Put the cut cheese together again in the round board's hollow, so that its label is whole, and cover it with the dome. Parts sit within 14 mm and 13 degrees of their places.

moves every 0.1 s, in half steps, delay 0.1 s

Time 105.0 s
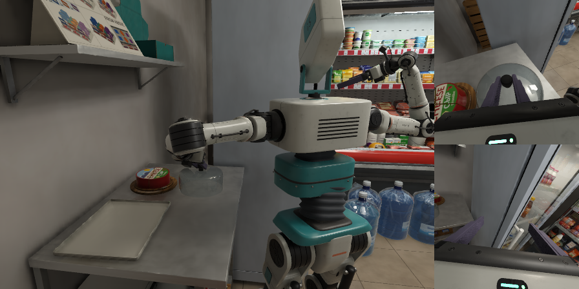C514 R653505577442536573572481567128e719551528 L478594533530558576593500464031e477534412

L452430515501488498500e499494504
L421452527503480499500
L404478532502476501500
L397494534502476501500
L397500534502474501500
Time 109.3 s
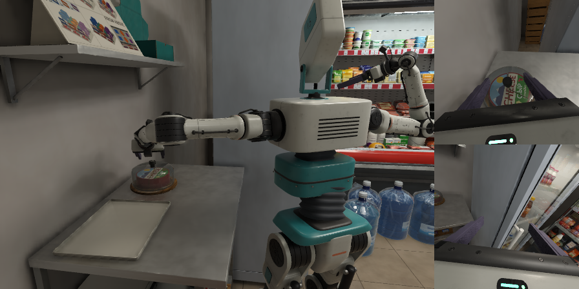C514 R653505577442536573572481567128e719551528 L417589548487557581599500515095e464532429

L510450455
L507466468
L503484484
L499496496
hold
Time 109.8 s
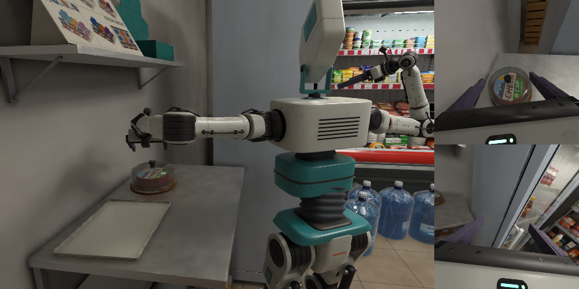C514 R653505576442536573572481567128e719551528 L419575536488557581599501515128e471529420

L499500502
hold
hold
hold
hold
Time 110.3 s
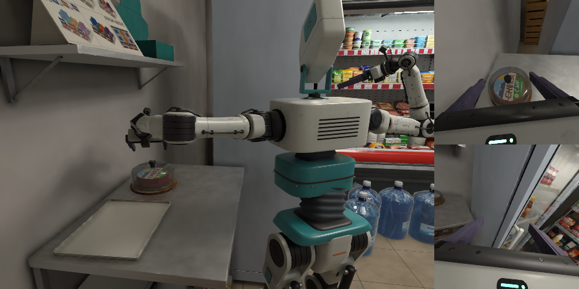C514 R653505577442536573572481567128e719551528 L419575536488557581599500515128e471529420

hold
hold
hold
hold
hold
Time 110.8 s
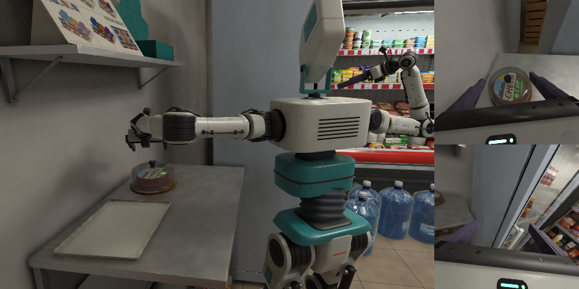C514 R653505577442536573572481567128e719551528 L419575536488557581599500515128e471529420

done
